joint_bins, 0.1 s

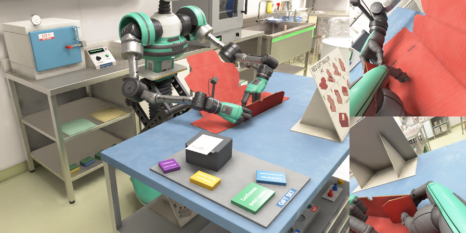R joints 31 29 -23 80 82 -40 20, 610 -113 886, 6 88 -47, 100 -7 0, 5, tips 16 42 121, 23 63 125, 6 61 124, -10 42 56, -22 42 51. L joints 60 9 -41 56 72 -84 -68, 562 13 867, 1 0 -100, 10 100 0, 82, tips 15 -1 126, 23 -94 127, 6 -102 125, -10 -40 59, -21 -40 53. Torso joints 270. Base. Camera 1266 -1240 1424, -64 66 -39, 73 68 -3

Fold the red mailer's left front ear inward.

133 127 130 118 138 117 113 16 128 128 128 128 129 128 128 128 128 128 128 128 128 128 128 128 128 128 128 128 128 128 176 128 130 128 128 127 128 128 128 128 128 128 128 128 128 128 128 128 128 128
